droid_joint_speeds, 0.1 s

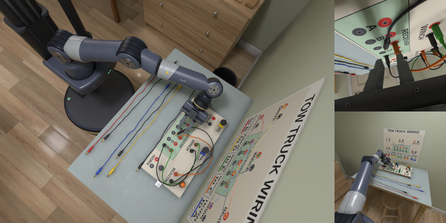R joints -17 75 18 -48 102 -74, 706 33 72, -1 -76 -65, 100 -3 2, 25. Torso joints 384. Base. Camera 708 -175 831, -13 29 -95, 80 59 7

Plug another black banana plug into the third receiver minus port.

[-0.02, -0.01, 0.12, -0.09, -0.10, -0.03, 0.77, -0.001, 0.000, 0.000, 0.00]
